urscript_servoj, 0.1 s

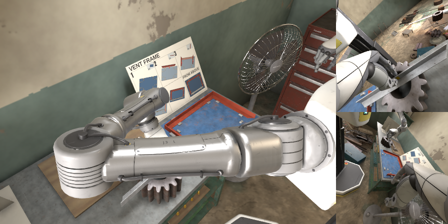R joints 107 128 -107 134 131 -63 -56, 345 -432 263, 0 0 -100, 31 95 0, 31, tips 13 18 134, 16 83 136, 7 47 80, -11 44 71. L joints 58 87 -71 130 119 -86 -113, 358 367 123, 0 0 -100, 96 28 0, 8, tips 16 -38 134, 26 -61 136, 7 -63 135, -11 -44 71. Torso joints 780. Base. Camera -77 603 834, 63 -38 -68, -52 -86 0
servoj([1.8713, 2.2322, -1.8683, 2.3461, 2.2812, -1.1000, -0.9776]) # right
rq_move(178) # right
set_thumb([0.013, 0.018, 0.134]) # right
set_index([0.016, 0.083, 0.136]) # right
set_middle([0.007, 0.047, 0.080]) # right
set_ring([-0.011, 0.044, 0.071]) # right
servoj([1.0204, 1.5236, -1.2476, 2.2714, 2.0849, -1.5087, -1.9750]) # left
rq_move(235) # left
set_thumb([0.016, -0.038, 0.134]) # left
set_index([0.026, -0.061, 0.136]) # left
set_middle([0.007, -0.063, 0.135]) # left
set_ring([-0.011, -0.044, 0.071]) # left
set_torso([0.780])
set_base([0.000, 0.000, 0.0000])

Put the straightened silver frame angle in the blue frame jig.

servoj([1.8713, 2.2337, -1.8679, 2.3468, 2.2812, -1.1006, -0.9780]) # right
rq_move(177) # right
set_thumb([0.013, 0.017, 0.135]) # right
servoj([1.0026, 1.5146, -1.2546, 2.2685, 2.0620, -1.4936, -1.9787]) # left
rq_move(255) # left
set_thumb([0.017, -0.042, 0.134]) # left
set_index([0.026, -0.057, 0.135]) # left
set_middle([0.007, -0.058, 0.135]) # left
